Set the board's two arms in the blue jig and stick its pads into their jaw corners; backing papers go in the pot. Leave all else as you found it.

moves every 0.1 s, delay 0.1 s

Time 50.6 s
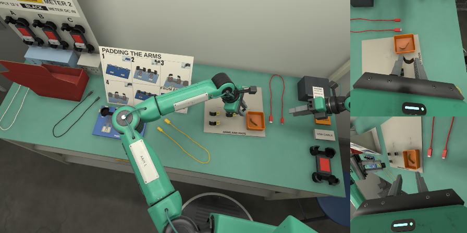C567 R618707344436576512577564504034e708683264 L569712350557581489466511407029e452676319

R477505505509486490500 L442503505504505506500e468500479
R477506505508486490500 L442502505504505506500e470498478
R478506505508486490500 L442502505504505506500e471499477
R478506505507485490500 L443503504504505506500e475501478
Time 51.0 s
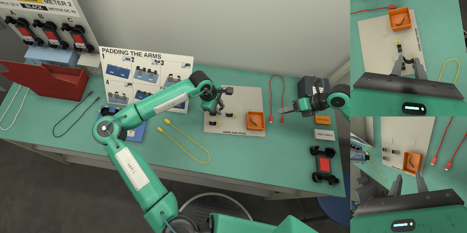C567 R608710347446584510582550528034e701681274 L544714352550586491459514410028e438676309

R478505505507485490500 L443503505504506506500
R477506505506485490500 L442502505504506506500
R478506505506484491500e477492521 L443501505504505506500
R478506505506484491500 L443502504504505506500
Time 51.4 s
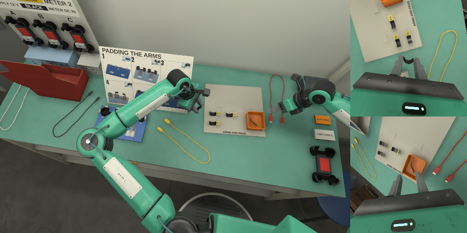C567 R598713349457590508579534551034e691679283 L519715354542590492451515414028e427677298

R479505504505484491500 L443502504503505507500
R478506504504484491500 L443503505503505507500
R479505505504484491500 L444502505503506506500
R479506505504483491500 L444501505503506506500
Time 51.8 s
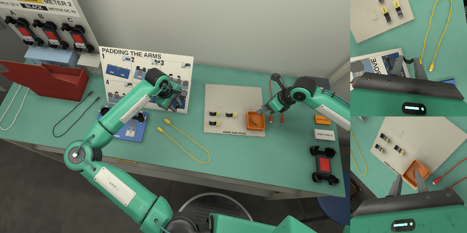C567 R589716351467594506568520570034e681676291 L495716355533594494443514419028e419678287

R479505504503483491500 L444501504503505506500
R478505504503483491500 L444501505503505507500e491498484
R479505505503483492500 L444502505503506507500
R479505505502483492500 L444501505503506506500
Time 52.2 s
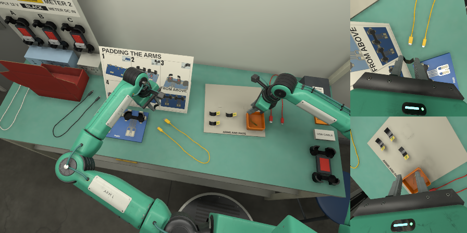C567 R580719354479598503550508586034e668674298 L470718357525597495436512424028e414678279

R479505504501483492500 L444501505503505506500
R480506504501483491500e465493512 L443501505503505507500
R482507504500483492500 L444501504502506507500
R485509502499483492500 L444501504502506507500
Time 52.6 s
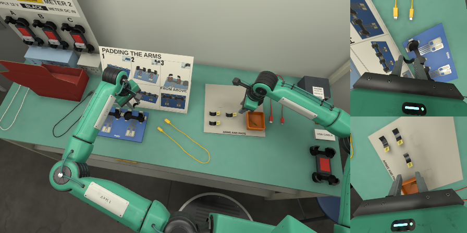C567 R570721356490600502527501596034e654672304 L446719359516599497429509430028e410679273

R488512502499485493500 L444501505502506507500
R490520502500491496500 L443501505502505507500
R490527501 L445502505502505507500
R494526500501499500500 L453508504502505506500
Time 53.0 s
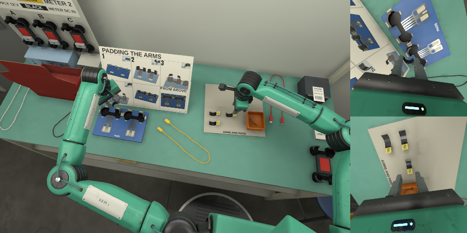C567 R564727357500600499507501600034e643673306 L421720360506600498423504437028e409680270

R499518499 L465515503502504505500
R501509499 L481517501501502503500
L493515500
L500508499
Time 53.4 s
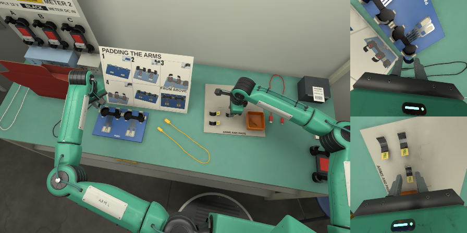C567 R563736358500600500506500600034e642678307 L406726361500600500419500441028e409681269

L501502499
hold
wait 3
L502498499
R502499498 L504498499
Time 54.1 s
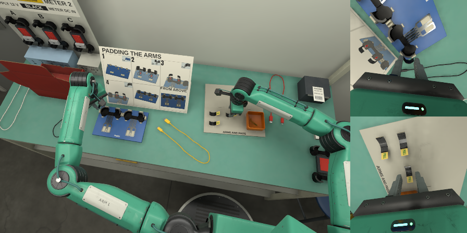C567 R563736358500600500506500600034e642678307 L405728362500600500419500441028e409681269

hold
R502499499
hold
hold
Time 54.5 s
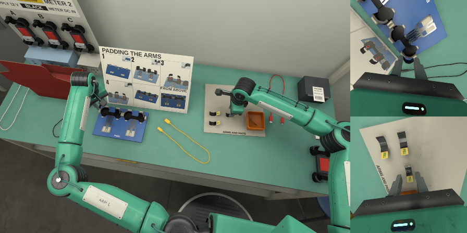C567 R563736358500600500506500600034e642678307 L406728362500600500419500441028e409681269

R500503499 L500504498
R499507499500501500500 L500509497
R498513499e493505502 L500513497
R498517498 L500514498
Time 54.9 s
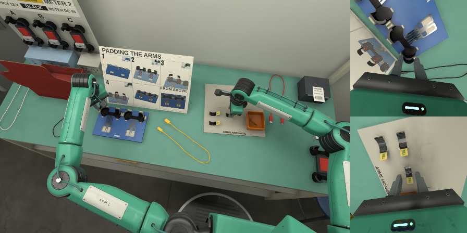C567 R563738358500600500507500600034e642679307 L406731361500600500419500441028e409682269

R500517498 L500514499
R501514499500500500497 L500512500
R501509499 L500509500
R500507498500500500497 L500506500
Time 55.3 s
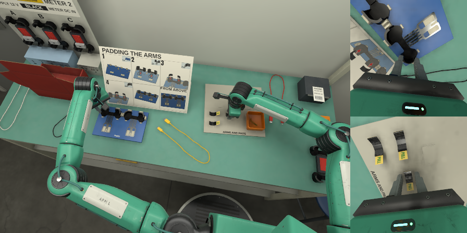C567 R562745358500600500507500600031e641682307 L406737361500600500419500441028e409682268

hold
R501500499500500500497 L501500499
L501499499500500500511
R501500499500500500497
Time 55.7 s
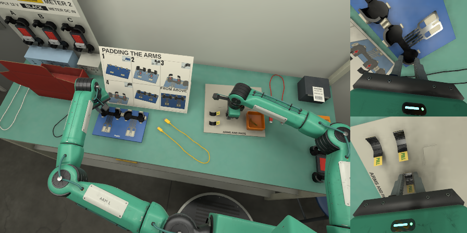C567 R562746358500600500507500600025e641683307 L405738362500600500419500441030e409682269

hold
R501500499500500500497
hold
R501500499500500500497
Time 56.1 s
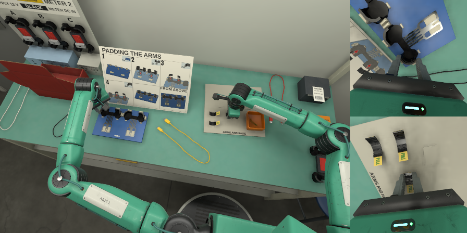C567 R562746358500600500507500600019e641683307 L405738362500600500419500441039e409682269

hold
hold
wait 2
R500495499 L503495499
R500491499 L506493499
